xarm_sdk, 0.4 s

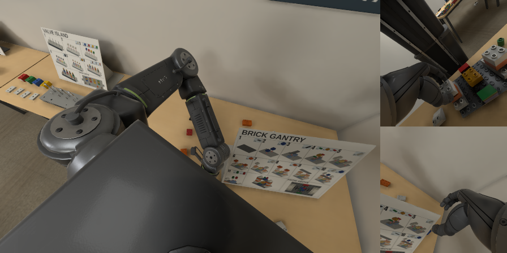R 511 -310 1126, 0 0 -100, 98 18 0, 44, tips 13 11 104, 20 67 105, 6 67 105, -8 34 55, -18 33 50. L 148 33 852, -2 0 -100, 97 23 -2, 26, tips 14 -19 104, 20 -58 105, 6 -58 105, -8 -36 47, -18 -35 42. Base. Camera 105 38 1422, 38 29 -88, 61 -79 0
right.set_servo_cartesian([511.5, -310.5, 1125.9, -179.9, 0.1, 100.2])
right.set_gripper_position(462)
right.move_thumb(12.7, 10.9, 104.4)
right.move_index(20.2, 67.4, 105.5)
right.move_middle(5.6, 67.3, 104.9)
right.move_ring(-8.0, 34.3, 55.1)
right.move_little(-18.2, 32.9, 50.0)
left.set_servo_cartesian([148.3, 33.3, 851.6, -178.9, -0.4, 103.2])
left.set_gripper_position(278)
left.move_thumb(13.6, -19.4, 104.4)
left.move_index(20.3, -58.3, 105.0)
left.move_middle(5.5, -58.5, 104.8)
left.move_ring(-8.3, -35.8, 46.9)
left.move_little(-18.5, -34.9, 42.3)
base.move(0.0, 0.0, 0.0)

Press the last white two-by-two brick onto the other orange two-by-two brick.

right.set_gripper_position(463)
right.move_thumb(12.8, 11.0, 104.4)
right.move_index(20.1, 67.5, 105.5)
right.move_ring(-8.0, 34.3, 55.2)
right.move_little(-17.8, 32.9, 49.5)
left.set_servo_cartesian([150.2, 31.8, 846.2, -179.1, -0.3, 103.3])
left.set_gripper_position(121)
left.move_thumb(15.8, -40.5, 98.3)
left.move_index(18.9, -48.7, 102.9)
left.move_middle(5.1, -49.1, 101.8)
left.move_ring(-8.3, -36.0, 46.7)
left.move_little(-18.2, -34.9, 42.2)
base.move(0.2, 0.0, 0.0)
